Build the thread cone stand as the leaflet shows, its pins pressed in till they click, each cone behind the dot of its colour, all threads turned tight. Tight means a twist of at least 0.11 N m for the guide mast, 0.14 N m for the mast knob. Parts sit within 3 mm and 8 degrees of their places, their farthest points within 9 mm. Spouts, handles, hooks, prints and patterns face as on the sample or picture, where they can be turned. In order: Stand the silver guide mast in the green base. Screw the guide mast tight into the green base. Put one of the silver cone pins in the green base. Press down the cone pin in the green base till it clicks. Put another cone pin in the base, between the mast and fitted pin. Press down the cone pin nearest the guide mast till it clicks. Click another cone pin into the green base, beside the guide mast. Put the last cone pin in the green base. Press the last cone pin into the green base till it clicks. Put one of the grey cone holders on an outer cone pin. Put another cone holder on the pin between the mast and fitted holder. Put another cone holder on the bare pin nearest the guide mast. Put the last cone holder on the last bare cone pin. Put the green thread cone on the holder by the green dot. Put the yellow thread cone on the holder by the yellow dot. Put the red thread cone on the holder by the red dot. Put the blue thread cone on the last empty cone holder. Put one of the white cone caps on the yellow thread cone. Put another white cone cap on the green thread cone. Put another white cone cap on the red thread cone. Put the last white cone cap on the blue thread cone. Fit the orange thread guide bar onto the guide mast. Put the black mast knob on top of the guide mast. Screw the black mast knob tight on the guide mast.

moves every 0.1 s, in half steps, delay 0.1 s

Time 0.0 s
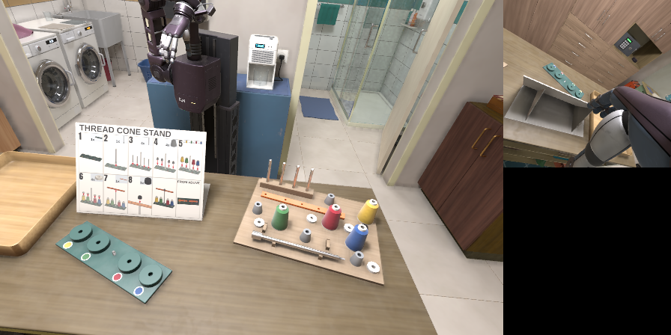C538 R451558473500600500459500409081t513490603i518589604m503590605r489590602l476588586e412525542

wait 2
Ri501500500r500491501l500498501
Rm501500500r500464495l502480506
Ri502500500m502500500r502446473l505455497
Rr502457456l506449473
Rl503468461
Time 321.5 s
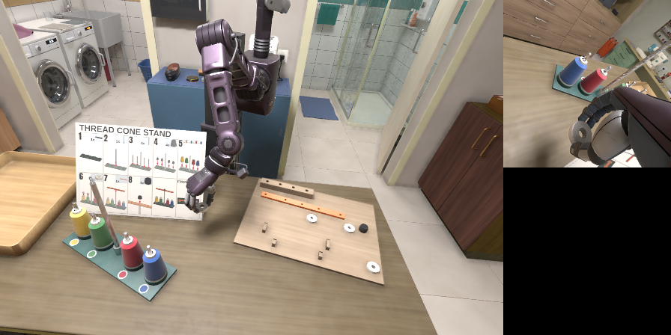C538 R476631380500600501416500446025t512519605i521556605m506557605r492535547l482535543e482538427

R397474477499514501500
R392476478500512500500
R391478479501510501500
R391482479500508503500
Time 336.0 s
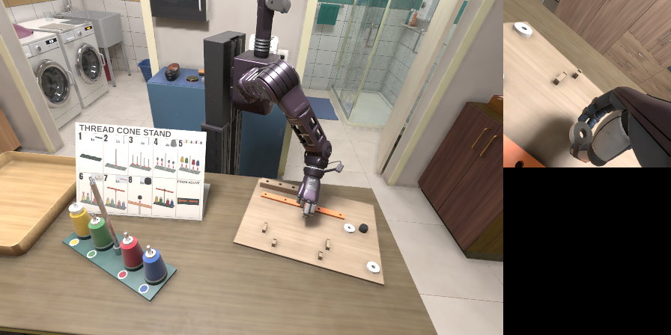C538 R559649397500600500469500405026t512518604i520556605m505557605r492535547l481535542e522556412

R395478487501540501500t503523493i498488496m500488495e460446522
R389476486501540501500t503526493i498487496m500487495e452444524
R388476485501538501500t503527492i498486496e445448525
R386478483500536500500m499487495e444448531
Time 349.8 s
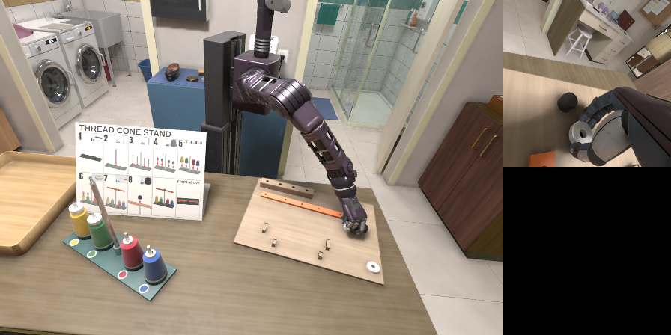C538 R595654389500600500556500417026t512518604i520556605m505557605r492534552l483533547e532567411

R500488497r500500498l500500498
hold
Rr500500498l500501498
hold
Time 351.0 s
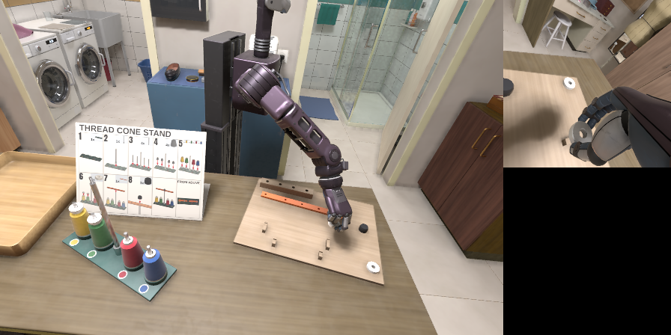C538 R573639377500600499540499408025t512518604i520556605m505557605r492535548l482535543e511559410

R399464453501518501500
R397466453501518501500e438444533
R394468452500520500500
R392468454499520501500
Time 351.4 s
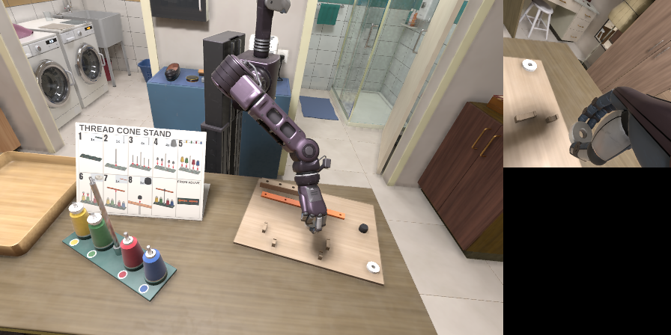C538 R552631368500600500529500404025t512518605i520556605m505557605r492535548l482535543e494556412

R389470454500520503500
R388472455500518503500
R388476458501518501500
R388478461501518501500
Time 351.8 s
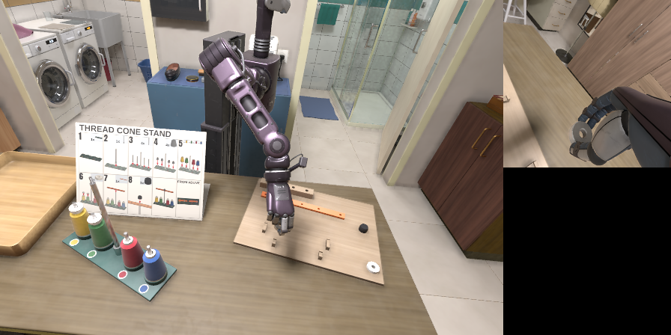C538 R530625361500600499516499401025t512518605i520556605m505557605r492535548l482535543e485548418

R385478463501520501500
R383480465500520500500
R383484467500518500500
R381486469499518501500
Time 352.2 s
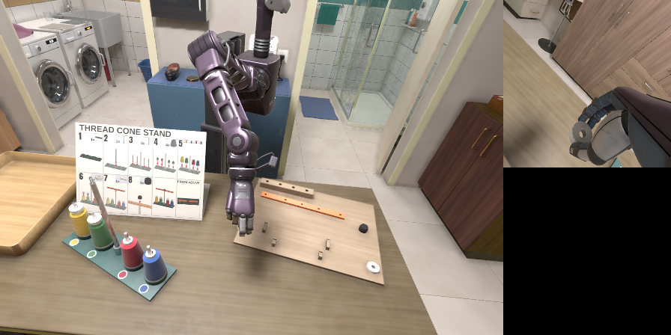C538 R506621355500600499502499400025t512518605i520556605m505557605r492535548l482535543e477545423

R380490470500520503500
R377492473500520503500
R378496474501518501500
R377500478500520500500
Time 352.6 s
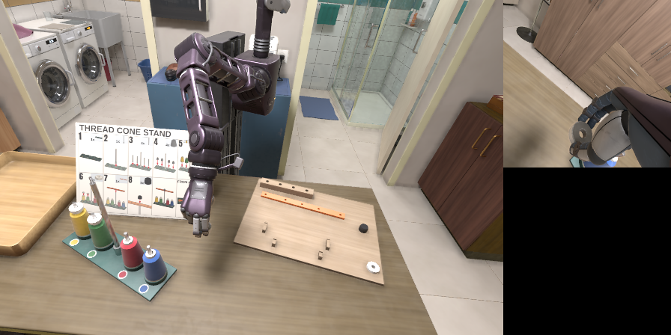C538 R482619352500600499490499401025t512518605i520556605m505557605r492535548l482535543e468548427

R374504481499520501500
R375508485500520503500
R376512487500520503500
R377516491501522501500
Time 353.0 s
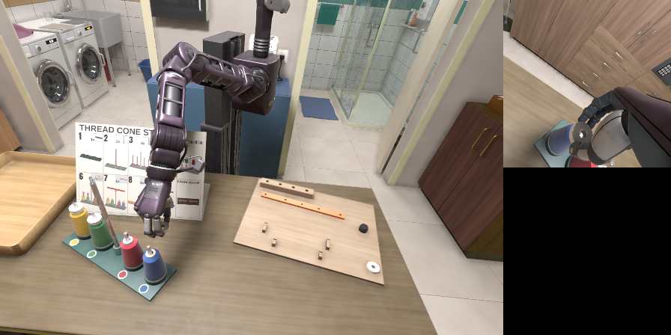C538 R458620350500600499476499403025t513518605i520555605m505557605r492535548l482535543e459555430

R390520493500522500500
R411522496499520501500
R442518495500514503500
R471510494
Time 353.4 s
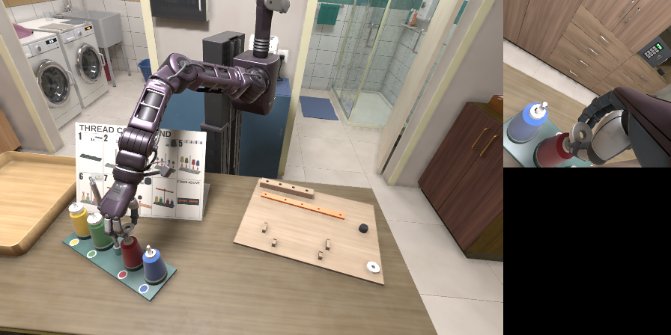C538 R438623351500600499463499407025t513518605i520555605m505557605r492535548l482535543e454562431

hold
hold
hold
R494508490501502499500
R495512488
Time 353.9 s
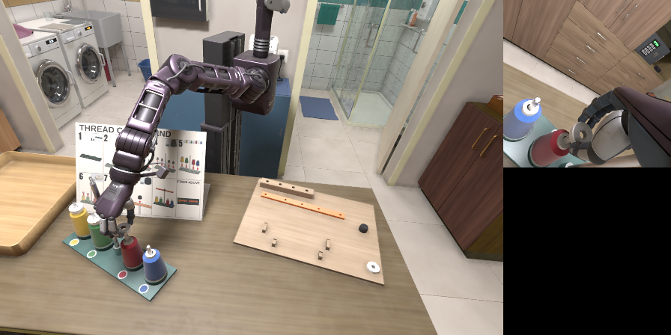C538 R437623351499600499462499408025t513518605i520555605m505557605r492535548l482535543e454563431

R495516488500500497500
R494516490
R489516491
R489514491
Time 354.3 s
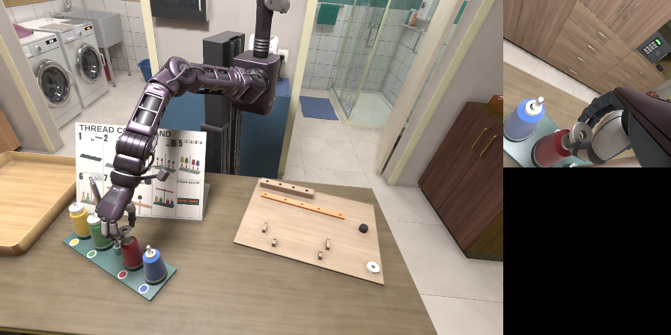C538 R437626351501600499462499408025t513518605i520555605m505557605r492535548l482535543e454564430

hold
R494508490
hold
R492504491
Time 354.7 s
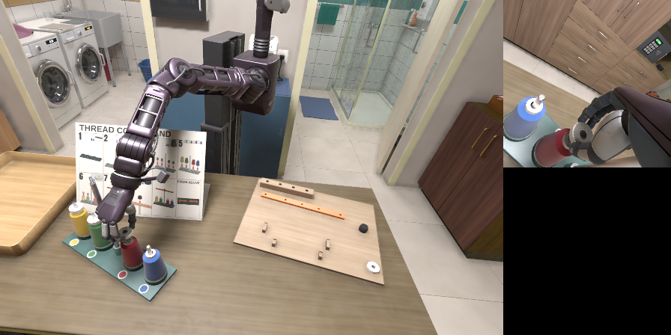C538 R437627351501600499462499408025t513518605i520555605m505557605r492535548l482535543e454565430

hold
R492508491
R491516490t501527491i498487495r500501499
R489524491
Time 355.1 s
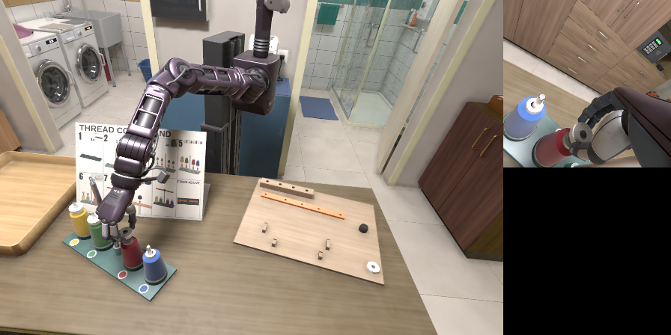C538 R437627351500600499462499408025t513518605i520555605m505557605r492535548l482535543e454565430

R489528491
R489528491
R489526491
R489522491
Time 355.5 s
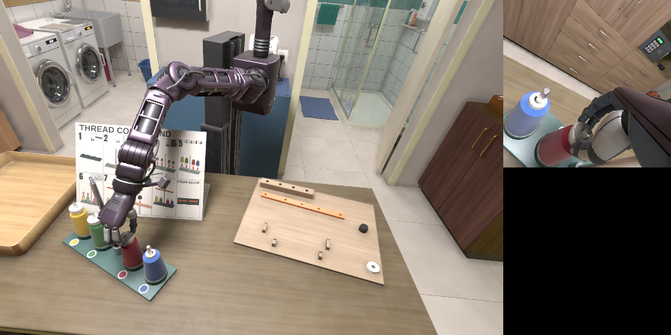C538 R437632351501600499462499408025t512518605i520554605m505557605r492536547l482535543e454567429

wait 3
R489508491t502521494i498490497m500490496
Rt501507499i499497499m500497499
Rt500499500i500501500m500501500
Rt500497500i500503500m500503500
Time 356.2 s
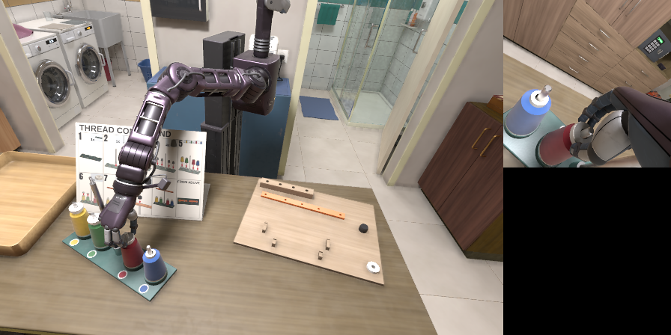C538 R437632351501600499462499408026t512518605i520555605m505557605r492536547l482535543e454568429

Rt500495500i500505500m500505500
R491508490t500493499i500511500m500510500r500500503l500500502
Rt501495499i500509500m500507500r500499503l500499503
Rt501499500i500505500r500498506l500498505
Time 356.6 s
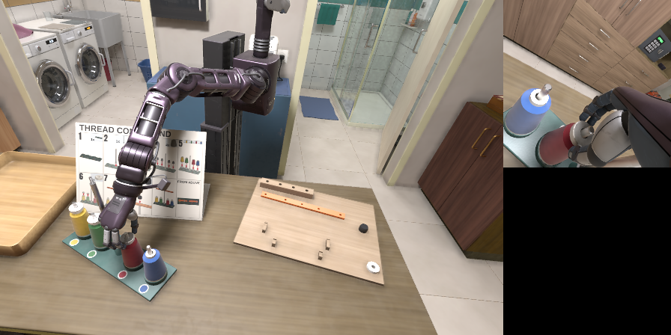C538 R437633351501600499462499408037t512512604i520561605m505563605r492536548l482535543e454568429

R492500491r500499503
R492474491r500500503l500500502
R491450490t500501500r500500502l500500501
R491460492l501500501
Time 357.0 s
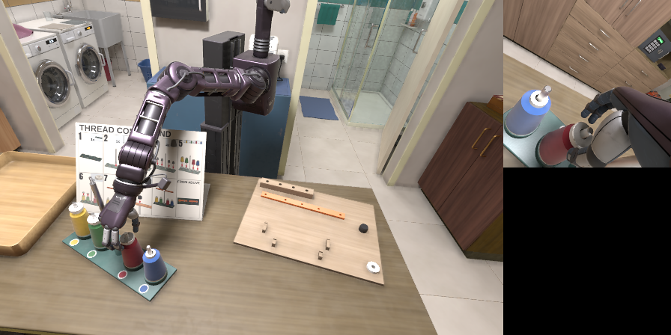C538 R437631351501600499462499408043t513511604i520567605m505567605r492534553l482533548e454567430

R492488491r500500502
Rl500500501
Rr500500501l500500501
hold
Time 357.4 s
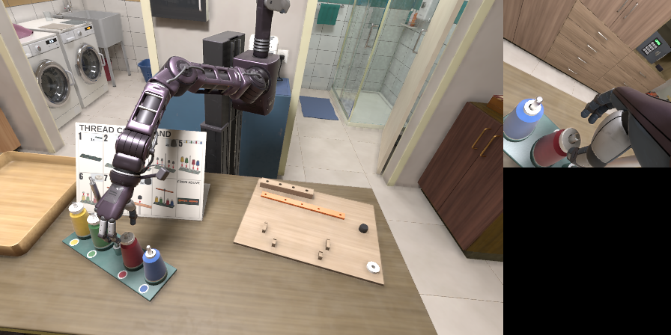C538 R437625351500600499462499408042t513512604i520567605m505567605r492534555l482533549e454564430

R501500489t500499500i500501500
R518494481
R544490469
R566490457501498499500
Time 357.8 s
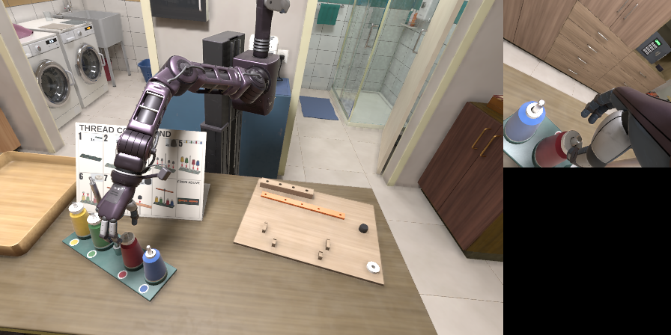C538 R439624350501600499462499408043t513511604i520567605m505567605r492534555l482533550e455563430

R585496451
R591504449500498500500
R595514451500496500500
R596522452500496500500
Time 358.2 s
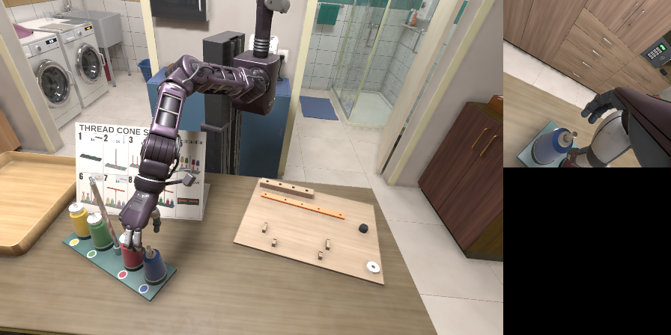C538 R457622343501600500463500407043t513511604i520567605m505567605r492534555l482533550e464561423

R592532453
R592542453500498500500
R591552455500496500500
R586560458500496500500
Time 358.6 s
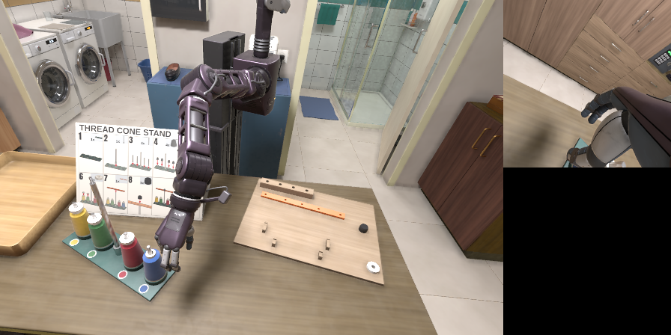C538 R477628336501600500465500406043t513511604i520567605m505567605r492534555l482533550e475565415

R577566464500496500500
R567570467497496500500
R547556472497496500500
R524528476
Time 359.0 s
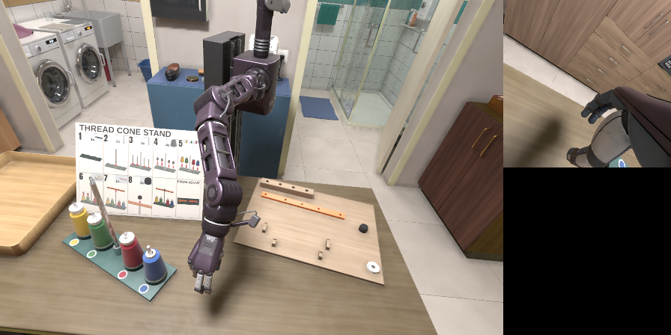C538 R493641331500600501467501406043t513511604i520567605m505567605r492534555l482533550e483577409

hold
hold
hold
hold
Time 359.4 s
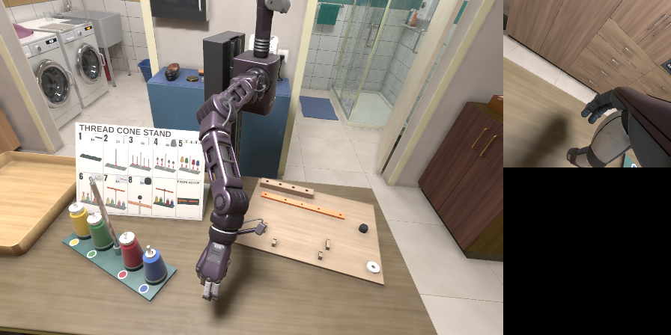C538 R495644330500600500468500405043t513511604i520567605m505567605r492534555l482533550e484581409

hold
R503502482
R504502480
hold
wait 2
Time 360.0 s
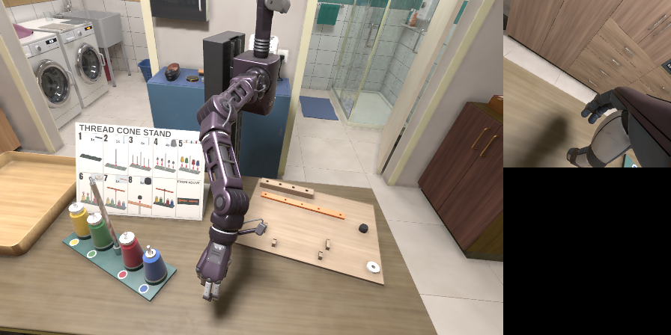C538 R496645330500600500468500405043t513511604i520567605m505567605r492534555l482533550e484581409

B500500503
B500500513
B500500528
B500499543
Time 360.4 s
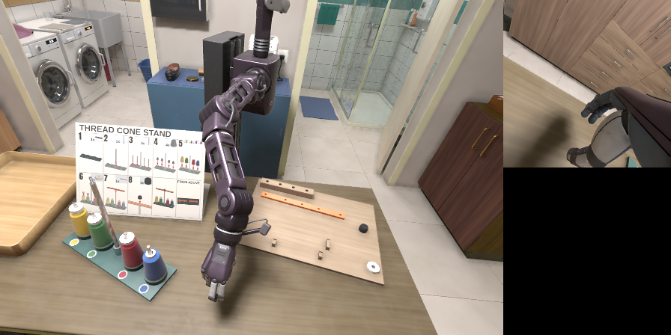C538 R500644330500600500470500404043t513511604i520567605m505567605r492534555l482533550e486581408

B500499555
B501500564
B501500570
B501500572
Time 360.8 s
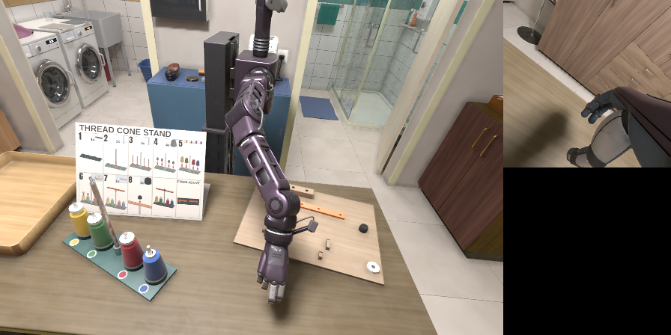C538 R534645331501600500487500401043t513511604i520567605m505567605r492534555l482533550e505581406

B500499573
B500499569
B500499564
B501500553
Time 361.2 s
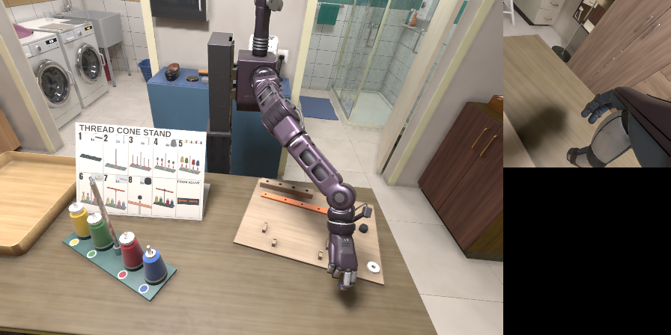C538 R575645342500600500508500400043t513511604i520567605m505567605r492534555l482533550e530581409

B501500541
B500500527
B500500513
hold
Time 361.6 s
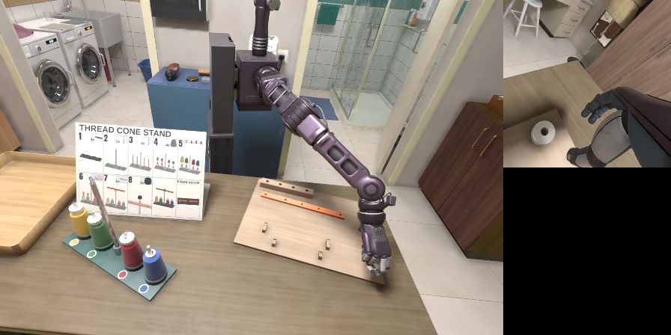C538 R595645351500600500519500402043t513511604i520567605m505567605r492534555l482533550e545581413

hold
hold
hold
R518496490500496500500
R526492496500492500500
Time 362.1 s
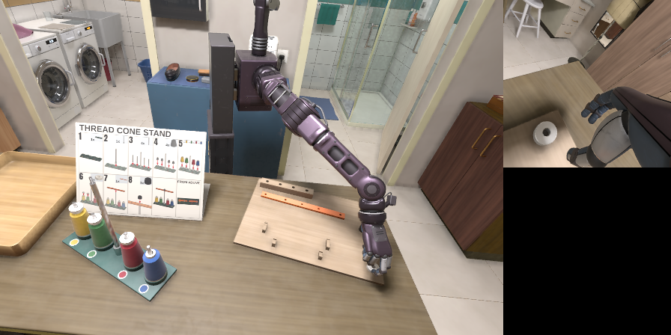C538 R595645351500600500519500402043t513511604i520567605m505567605r492534555l482533550e546581413

R537502499500488500500
R542518503500486500500
R541532501500484500500
R533536495497486500500
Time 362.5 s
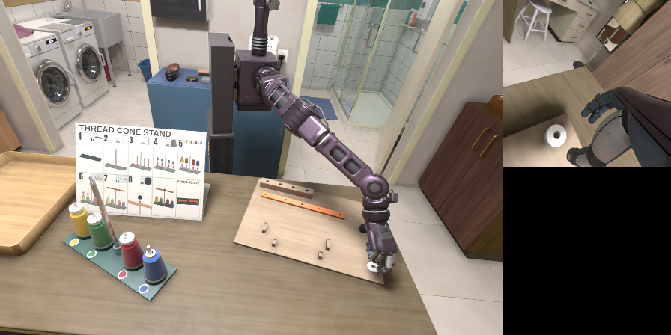C538 R599645353500600500526500403043t513511604i520567605m505567605r492534555l482533550e547583413

R523524490
R515510487
hold
hold
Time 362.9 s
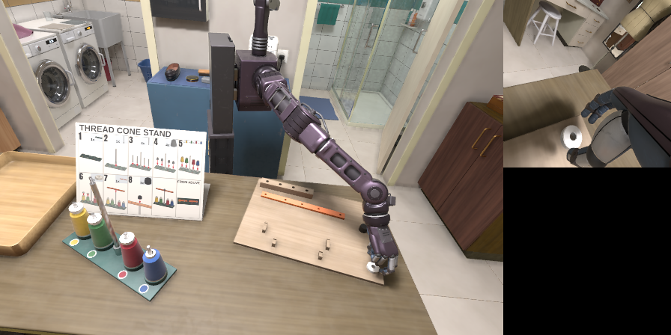C538 R602650355500600499532499405043t513511604i520567605m505567605r492534555l482533550e548587414

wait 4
R509502484500498500500
hold
hold
hold
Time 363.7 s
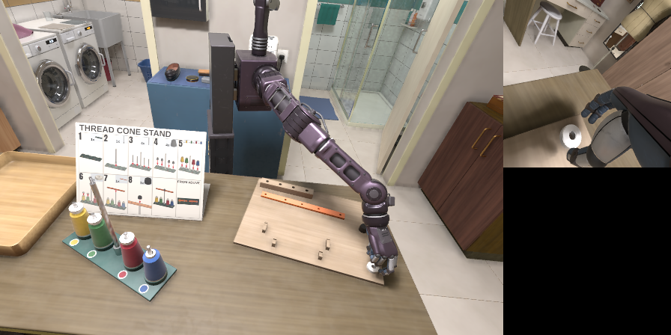C538 R602650354500600499532499405043t513511604i520567605m505567605r492534555l482533550e548587414

R512516484
R514530482
R514536482
R514530482500500500500
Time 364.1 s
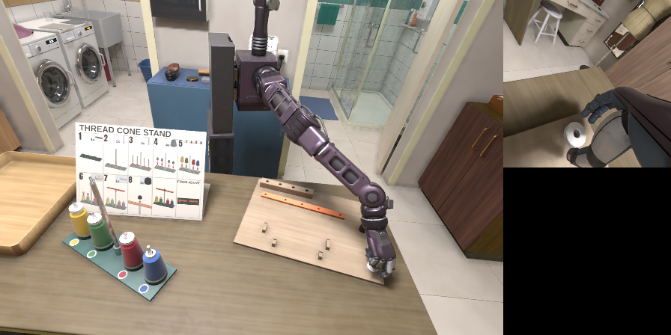C538 R602654354500600500532500405043t513511604i520567605m505567605r492534555l482533550e548589414

R512520484
hold
hold
Rt500505500i500495500m500496500
hold
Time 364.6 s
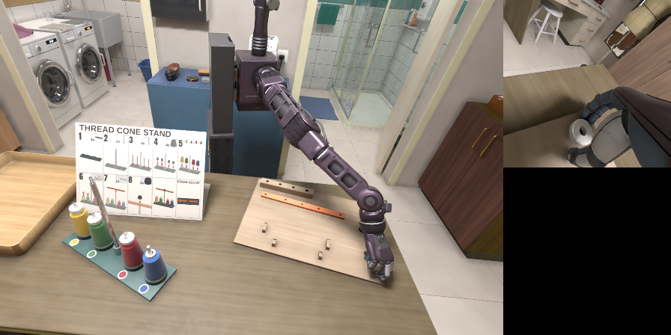C538 R602657354500600500532500405043t513511604i520568605m505567605r492534555l482533550e549593414

Rm500496500
Rt500505500i500495500m500496500
Ri500495500m500496500
Rm500496500
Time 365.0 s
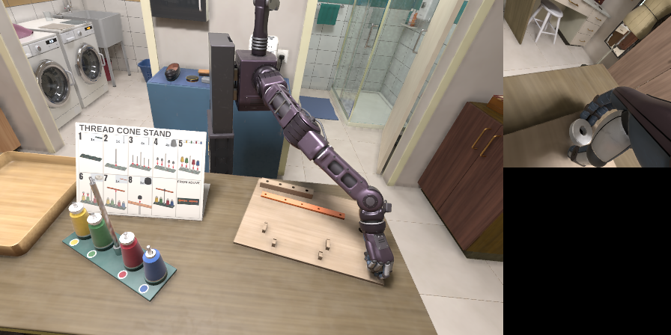C538 R602657354500600500532500405036t513514604i520563605m505562605r492534555l482533550e549593414

Rt500505500i500495500m500496500
Ri500496500m500496500
Rt500502500i500495500m500496500
Ri499499500m501500500
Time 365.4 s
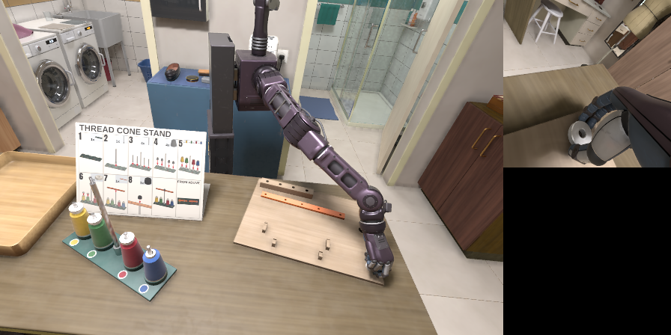C538 R602657354500600500532500405029t513516605i521558605m505557605r492534555l482533550e549593414

Rt501513498i499495499m500497499r500500499l500500499
Rt502523494i498491497m500492497r500500497l500500498
R511502482t503529491i498487496m499489495l501500498
R511480482t502526491m500488495l501501498
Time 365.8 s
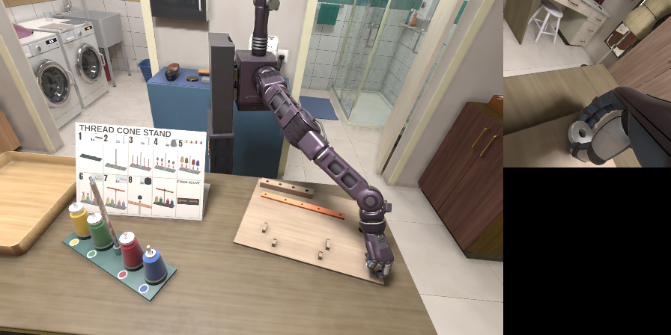C538 R602657354500600500532500405026t513518604i520557605m505557605r492534553l482533548e549593414

R512460484t502527491i498485495m500487495r500500498l501501498
R512464484t502526491r500500498l500500498
Rr500500498l500500498
hold
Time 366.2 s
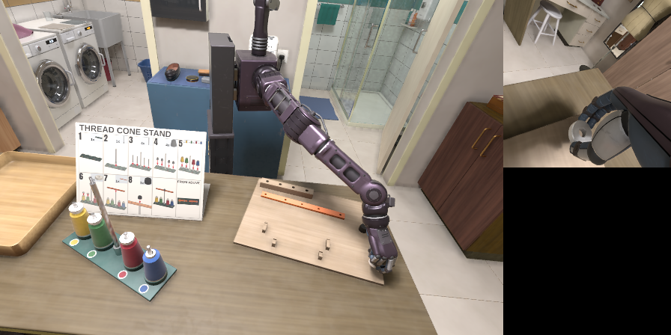C538 R602651354500600500532500405025t513519604i521557605m505557605r492534551l482533546e548588414

Rr500500498l500500498
hold
R511482485
R512448487500502500500r500501498l500501499
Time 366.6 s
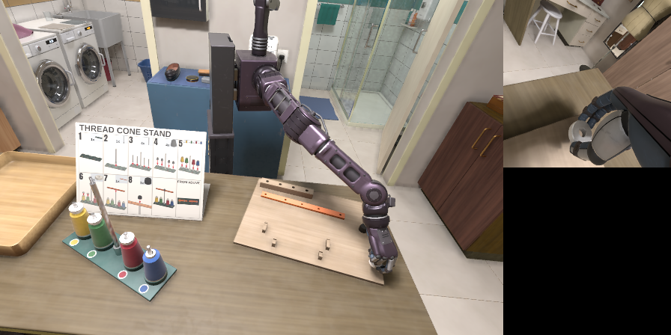C538 R602651354500600500532500405025t513519604i521557605m505557605r492534549l482533544e548588414

R509418489500504500500
R507400493500508500500
R503394497500512500500
R498394504500516500500r499501499l500501499
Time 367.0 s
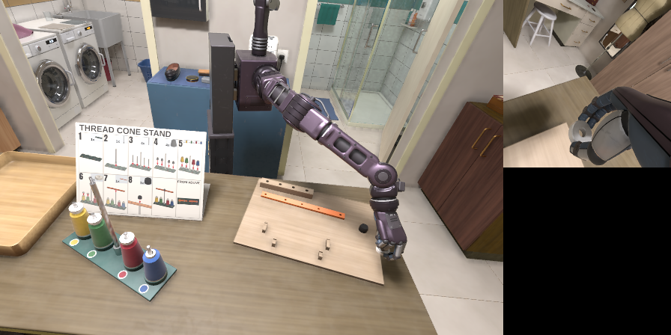C538 R602634355500600500528500404025t513519604i521557605m505557605r492535547l482534543e546578414

R492412509499520501500
R485438513500522503500
R488466511501518501500
R496486501
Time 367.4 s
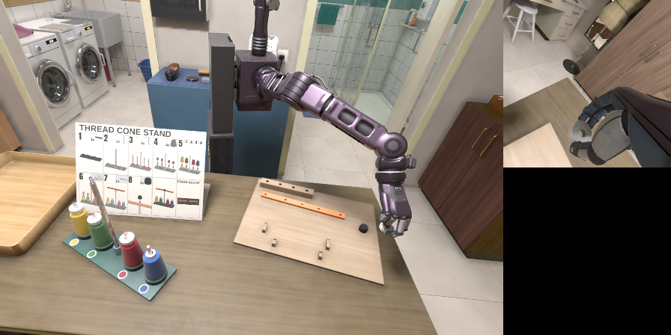C538 R598617359499600499514499401025t513519604i521557605m505557605r491536547l482535542e543564416

hold
R509502492
hold
hold
hold
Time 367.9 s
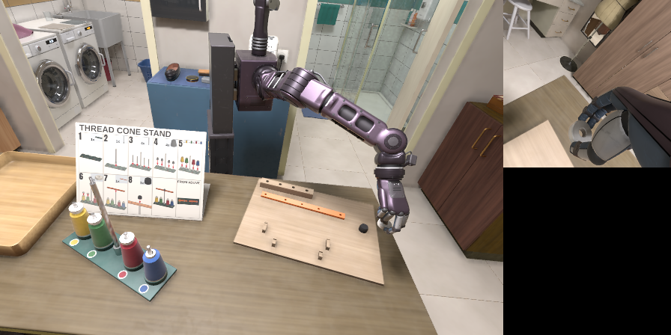C538 R597616359499600500511500401025t513519604i521557605m505557605r491536547l482535542e542561417

B497500495
B488502482
B477504464
B467506449
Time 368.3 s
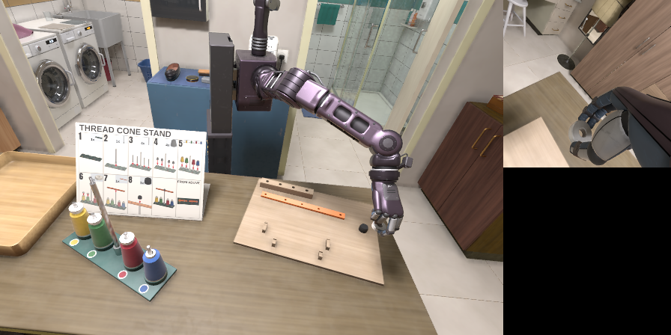C538 R590617356498600500508500400025t513519604i521557605m505557605r491536547l482535542e538561416

B461507441
B460507440
B465506447
B474505460
